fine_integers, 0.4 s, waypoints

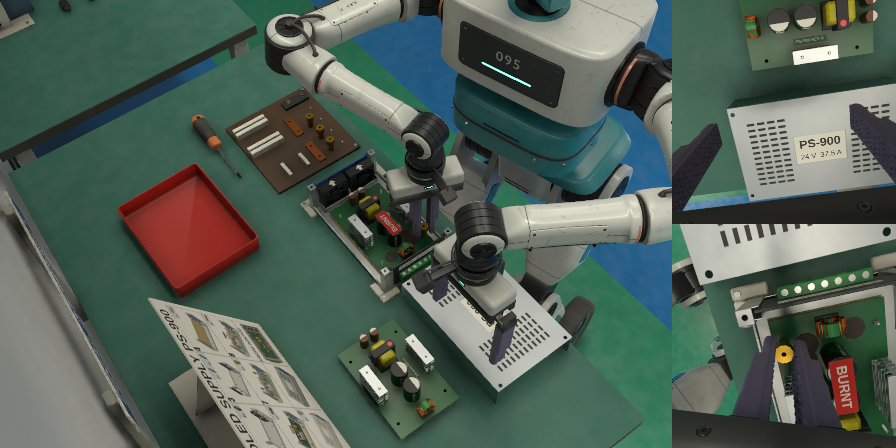R 347 -23 54, 0 0 -100, 82 -58 0, 16. L 519 191 167, 0 0 -100, -26 -97 0, 128. Base. Camera 1035 475 1267, -40 -43 -81, -65 75 -8
34745,-2314,5374,-27906,-14404,-38,1623,51865,19129,16719,-31138,4063,-28,12800,0,0,0

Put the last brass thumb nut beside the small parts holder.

34639,-2616,9667,-28325,-13556,-56,0,51870,19141,16719,-31139,4063,-40,12800,3,-1,0
